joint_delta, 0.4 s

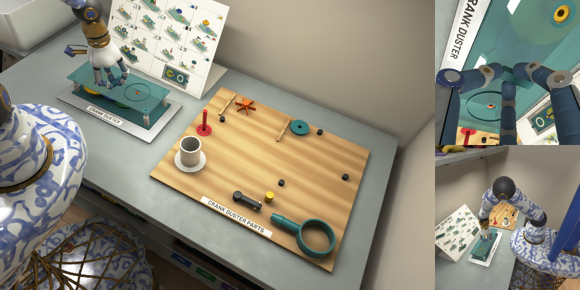R joints -48 39 -44 127 54 30 -37, 434 65 91, 7 -2 -100, 100 2 7, 14, tips 0 -14 145, 12 9 146, -13 9 146. Torso joints 593. Base. Camera -101 -532 785, 56 24 -79, 48 -87 7

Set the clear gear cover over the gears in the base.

R507505510500509492493486t500505498i488497494m513496493 B500500500
